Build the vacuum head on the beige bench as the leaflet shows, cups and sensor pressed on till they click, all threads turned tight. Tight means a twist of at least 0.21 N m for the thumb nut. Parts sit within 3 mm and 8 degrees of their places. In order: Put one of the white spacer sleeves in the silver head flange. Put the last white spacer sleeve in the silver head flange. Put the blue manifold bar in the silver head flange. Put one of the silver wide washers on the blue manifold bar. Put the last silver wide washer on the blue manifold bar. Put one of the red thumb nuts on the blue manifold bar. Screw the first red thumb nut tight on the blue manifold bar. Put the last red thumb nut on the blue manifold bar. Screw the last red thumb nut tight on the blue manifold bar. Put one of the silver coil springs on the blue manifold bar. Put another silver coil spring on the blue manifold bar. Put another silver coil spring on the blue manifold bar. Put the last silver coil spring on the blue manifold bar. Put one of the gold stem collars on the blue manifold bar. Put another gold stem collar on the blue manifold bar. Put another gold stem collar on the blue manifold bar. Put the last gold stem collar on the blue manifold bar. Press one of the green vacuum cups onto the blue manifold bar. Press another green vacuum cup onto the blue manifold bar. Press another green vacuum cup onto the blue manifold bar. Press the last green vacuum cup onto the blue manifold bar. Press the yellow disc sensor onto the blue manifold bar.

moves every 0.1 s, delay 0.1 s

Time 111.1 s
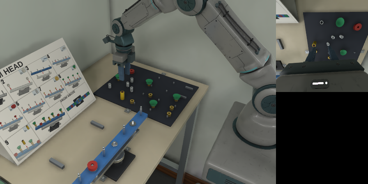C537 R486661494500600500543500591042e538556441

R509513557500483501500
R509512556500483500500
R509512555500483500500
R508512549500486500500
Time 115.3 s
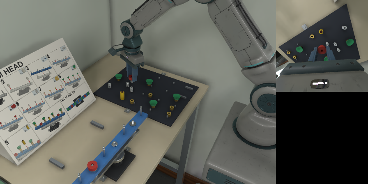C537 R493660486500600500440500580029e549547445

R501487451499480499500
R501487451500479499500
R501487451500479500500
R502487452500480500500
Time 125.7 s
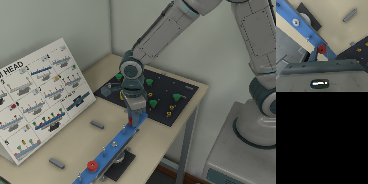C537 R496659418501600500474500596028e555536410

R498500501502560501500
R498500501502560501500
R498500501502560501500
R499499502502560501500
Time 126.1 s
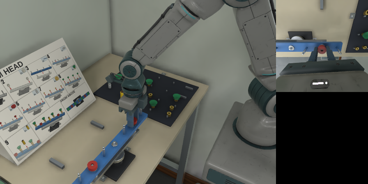C537 R496659418500600500554500584028e554537404

R499499502502560501500e498504478
R499499502502560501500
R499499502502560501500
R500499502501561501500
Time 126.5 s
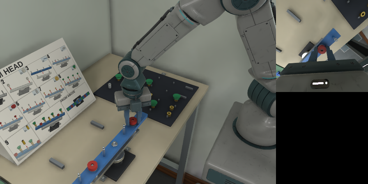C537 R496659418500600500599500517028e554538397

R500499502501561501500
R500499502501560501500
R500499502501559501500
R500499502502551501500
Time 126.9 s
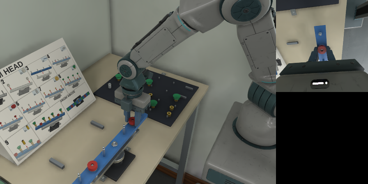C537 R496659418500600500579500438028e552540389

R501499502502540501500
R501499502501523501500
hold
hold
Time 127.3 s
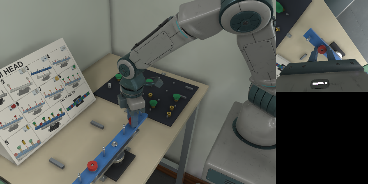C537 R496659418500600500533500406028e552543383

R501499502501500500500
hold
hold
R501500500500500500500
hold
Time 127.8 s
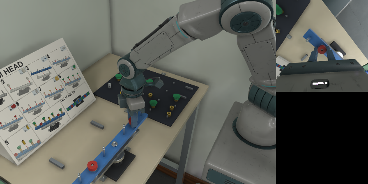C537 R496659418500600500531500405028e552543383

hold
hold
R500500500500500500500
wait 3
R501499501501485500510
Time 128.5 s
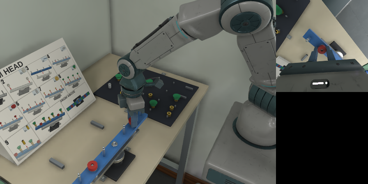C537 R496659418500600500531500405028e551543383

R501499501501469500500
R501499502500454500500
R500500501500446499500
R500500501500441499500
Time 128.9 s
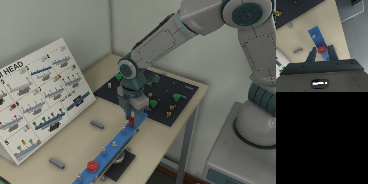C537 R496659418500600501570501428038e553541387

R500500500500440499500
R500500500499440499500
R500500500499440499500
R500500500499440499500
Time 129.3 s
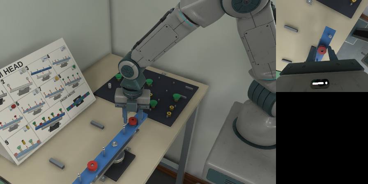C537 R496659418500600501600500503038e553538395

R500499500500440499500
R500500500500440499500e502497514
R500500500500440499500
R501500500499440499500
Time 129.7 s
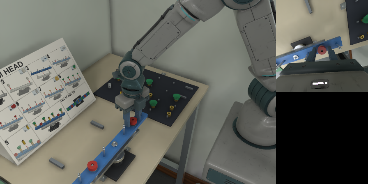C537 R496659418500600501565499576038e554537403

R500500500499440499500
R500500500499440499500
R500500500500440499500
R500500500500440499500
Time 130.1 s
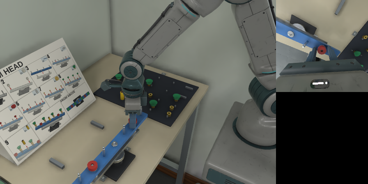C537 R496659418500600501487499599038e555536409

R500500500500440499500
R500500500499440499500e501500512
R500500500499440499500
R500500500500440499500
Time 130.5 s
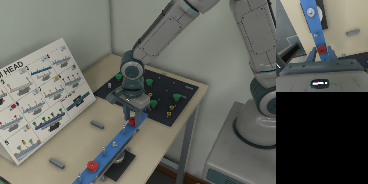C537 R496659418500600501418500558038e555536415

R500500500500440500500
R500500500499440499500
R501500500499440499500
R500500501500440499500
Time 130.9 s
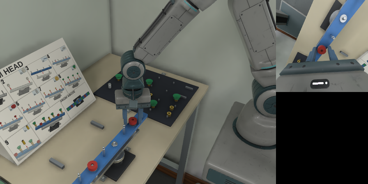C537 R496659418500600501402500478038e556536421

R500500500500441500500
R500500500499449500500
R500500500499463500461
R500500500500491500500
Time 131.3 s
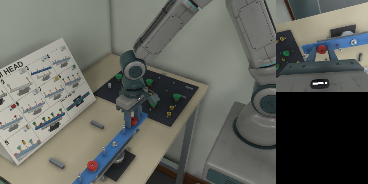C537 R496659418500600501444501417038e556537428

R500500500500519500500
R500500500500542500500
R500500500500554500500
R500500500501560501500
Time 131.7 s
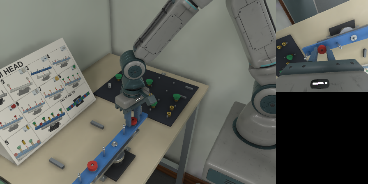C537 R496659418500600501422500438028e556537427

R500500500501560501500e499497479
R500500500501560501500
R500500500500560501500
R500500500500560501500
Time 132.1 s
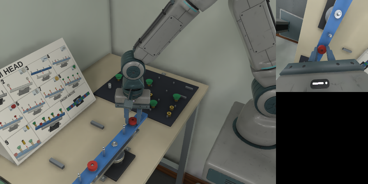C537 R496659418500600501401500516028e555536420

R499500500501560501500
R499500500501560501500
R499500500501560501500
R499500500501560502500
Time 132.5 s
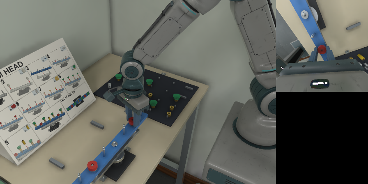C537 R496659418501600501445500584028e555536414

R499500500501561502500
R499500501501561502500
R500500501501560501500
R500500501501560501500
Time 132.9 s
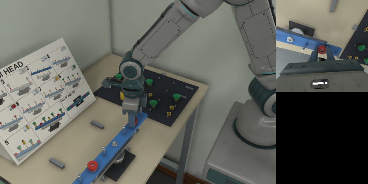C537 R496659418500600500526500597027e555536408

R500499501501560501500e499502480
R500499501501560501500
R500499501502560501500
R500499501502560501500
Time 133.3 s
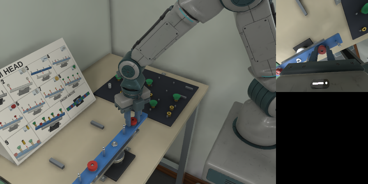C537 R496659418500600500589500546027e554537401

R500499501501560501500
R500499501501560501500
R500499501501560501500
R500499501501560501500
